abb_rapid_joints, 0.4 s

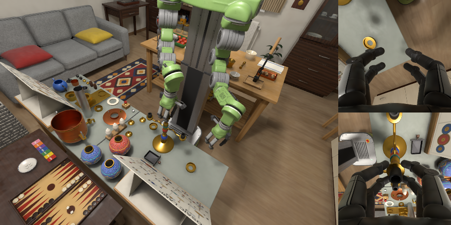R joints -38 17 60 38 112 156 151, 487 117 268, 1 -1 -100, 100 1 1, 23, tips 19 -18 146, 18 21 146, -18 18 147, -18 -14 146. L joints 30 -28 86 51 128 138 66, 414 390 183, 0 0 -100, -86 52 0, 42, tips 18 29 146, 18 -29 147, -18 -29 147, -18 29 147. Torso joints 737. Base. Camera 973 398 883, -60 -34 -72, -57 82 10
T_ROB_R: MoveAbsJ [-38.2,17.2,60.1,38.3,112.4,155.7,150.7], vmax, fine, tool0;
T_ROB_R: g_MoveTo 22.6;
T_ROB_R: Set_thumb [18.5,-17.9,146.2];
T_ROB_R: Set_index [18.4,20.6,146.3];
T_ROB_R: Set_middle [-18.4,18.0,146.7];
T_ROB_R: Set_ring [-18.4,-13.5,145.8];
T_ROB_L: MoveAbsJ [30.2,-28.3,85.8,50.5,127.7,138.1,66.1], vmax, fine, tool0;
T_ROB_L: g_MoveTo 41.7;
T_ROB_L: Set_thumb [18.4,29.2,146.3];
T_ROB_L: Set_index [18.4,-28.6,146.5];
T_ROB_L: Set_middle [-18.4,-28.6,146.5];
T_ROB_L: Set_ring [-18.4,28.6,146.5];
Set_torso [737.3];
Set_base [0.0,0.0,0.0];

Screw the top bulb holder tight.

T_ROB_R: MoveAbsJ [-38.1,17.7,65.6,33.1,109.7,158.5,145.7], vmax, fine, tool0;
T_ROB_R: g_MoveTo 33.1;
T_ROB_R: Set_thumb [18.5,-25.5,146.3];
T_ROB_R: Set_index [18.4,28.0,146.4];
T_ROB_R: Set_middle [-18.4,25.1,146.3];
T_ROB_R: Set_ring [-18.4,-24.0,145.9];
T_ROB_L: MoveAbsJ [30.2,-28.4,85.9,50.6,127.7,138.1,66.1], vmax, fine, tool0;
T_ROB_L: g_MoveTo 41.9;
T_ROB_L: Set_thumb [18.4,29.4,146.4];
T_ROB_L: Set_index [18.4,-28.9,146.6];
T_ROB_L: Set_middle [-18.4,-28.9,146.6];
T_ROB_L: Set_ring [-18.4,28.9,146.6];
